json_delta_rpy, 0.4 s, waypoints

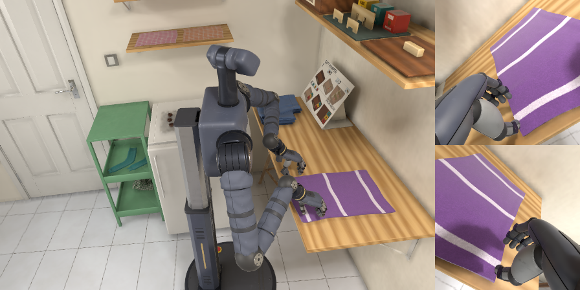R 375 -98 52, 6 1 -100, 98 18 6, 40, tips 15 19 124, 21 74 125, 4 74 126, -12 75 122, -27 77 109. L 337 146 52, 6 0 -100, -99 -10 -6, 41, tips 15 -19 124, 21 -74 126, 4 -75 126, -12 -74 122, -27 -77 109. Base. Camera 110 -1043 1103, -9 80 -59, 100 6 -7

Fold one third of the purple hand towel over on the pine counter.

{"right": {"position": {"x": -5.5, "y": -0.6, "z": -29.1}, "rotation": {"roll": -0.7, "pitch": 3.1, "yaw": -0.1}, "grip": 0.41, "thumb": {"thumb_x": -0.1, "thumb_y": 0.3, "thumb_z": 0.0}, "index": {"index_x": 0.0, "index_y": -0.2, "index_z": 0.0}, "middle": {"middle_x": 0.0, "middle_y": -0.1, "middle_z": 0.0}, "ring": {"ring_x": 0.0, "ring_y": -0.1, "ring_z": 0.0}, "little": {"little_x": 0.1, "little_y": -0.2, "little_z": 0.0}}, "left": {"position": {"x": -4.4, "y": 0.2, "z": -29.3}, "rotation": {"roll": -0.4, "pitch": 3.2, "yaw": 0.0}, "thumb": {"thumb_x": -0.1, "thumb_y": 0.3, "thumb_z": 0.2}, "index": {"index_x": 0.0, "index_y": 0.1, "index_z": 0.0}, "middle": {"middle_x": -0.1, "middle_y": 0.9, "middle_z": -0.4}, "ring": {"ring_x": 0.0, "ring_y": -0.3, "ring_z": 0.0}, "little": {"little_x": 0.1, "little_y": 0.2, "little_z": 0.0}}}
